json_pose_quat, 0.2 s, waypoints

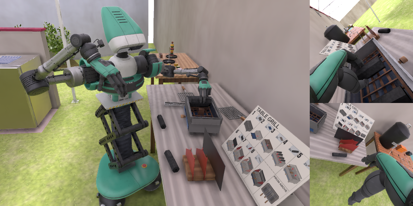R 433 -247 385, 1 0 -100, 82 58 1, 96, tips 15 -12 123, 21 106 124, 4 106 125, -13 107 122, -28 104 102. L 389 384 149, 28 -21 -94, -70 62 -35, 27, tips 15 -24 124, 22 -66 125, 5 -66 126, -10 -43 56, -22 -42 51. Base. Camera 1134 -543 709, -72 53 -45, 58 81 2
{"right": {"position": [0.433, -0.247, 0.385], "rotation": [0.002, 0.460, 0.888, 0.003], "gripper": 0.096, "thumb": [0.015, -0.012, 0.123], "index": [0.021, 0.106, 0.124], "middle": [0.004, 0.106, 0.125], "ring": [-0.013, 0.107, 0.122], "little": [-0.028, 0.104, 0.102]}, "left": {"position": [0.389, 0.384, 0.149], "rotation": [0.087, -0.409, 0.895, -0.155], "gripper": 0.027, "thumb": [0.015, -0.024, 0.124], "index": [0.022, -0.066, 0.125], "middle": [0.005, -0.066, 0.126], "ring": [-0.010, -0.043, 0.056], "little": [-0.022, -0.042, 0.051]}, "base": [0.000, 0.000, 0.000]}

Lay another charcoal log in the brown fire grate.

{"right": {"rotation": [0.002, 0.460, 0.888, 0.002]}, "left": {"position": [0.389, 0.384, 0.122], "rotation": [0.086, -0.405, 0.897, -0.155], "gripper": 0.012, "thumb": [0.018, -0.062, 0.108], "index": [0.021, -0.047, 0.118], "middle": [0.005, -0.045, 0.116], "ring": [-0.011, -0.042, 0.056]}}
